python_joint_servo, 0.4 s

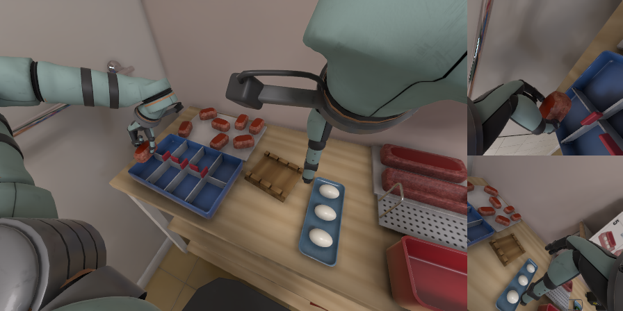R joints 142 45 -83 121 -113 100 -105, 342 23 302, 0 0 -100, 100 0 0, 81, tips 13 -10 103, 18 89 104, 3 90 105. L joints 114 95 -121 115 -141 124 -95, 360 474 106, -27 -3 -96, 11 -99 0, 21, tips 13 -16 104, 13 -62 105, 5 -37 55. Torso joints 238. Base. Head 26 41. Camera 137 39 491, 59 33 -74, 43 -90 -6
right.servo_j([2.471, 0.778, -1.449, 2.111, -1.964, 1.754, -1.826])
right.gripper.move(0.081)
right.move_thumb(0.013, -0.010, 0.103)
right.move_index(0.018, 0.089, 0.104)
right.move_middle(0.003, 0.090, 0.105)
left.servo_j([1.982, 1.651, -2.118, 2.004, -2.460, 2.166, -1.666])
left.gripper.move(0.021)
left.move_thumb(0.013, -0.016, 0.104)
left.move_index(0.013, -0.062, 0.105)
left.move_middle(0.005, -0.037, 0.055)
torso.move(0.238)
base.move(0.000, 0.000, 0.000)
head.move(0.452, 0.715)

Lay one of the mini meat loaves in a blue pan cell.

right.servo_j([2.470, 0.779, -1.450, 2.111, -1.965, 1.753, -1.826])
left.servo_j([1.919, 1.697, -2.135, 2.097, -2.525, 2.034, -1.653])
left.gripper.move(0.007)
left.move_thumb(0.013, -0.021, 0.103)
left.move_index(0.013, -0.057, 0.104)
left.move_middle(0.005, -0.037, 0.056)
